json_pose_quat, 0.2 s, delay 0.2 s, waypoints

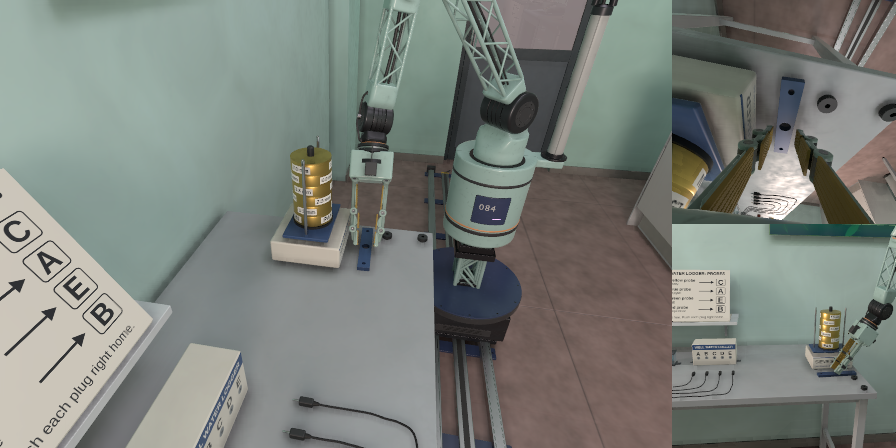R 563 -417 43, 56 4 -83, -6 100 0, 44. Base. Camera 1485 -329 701, -82 -16 -55, -19 98 0
{"arm": {"position": [0.563, -0.417, 0.043], "rotation": [0.291, -0.029, 0.956, 0.010], "gripper": 0.044}, "base": [0.000, 0.000, 0.000]}

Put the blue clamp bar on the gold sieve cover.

{"arm": {"position": [0.562, -0.417, 0.032], "rotation": [0.291, -0.031, 0.956, 0.006]}, "base": [0.001, 0.000, 0.000]}
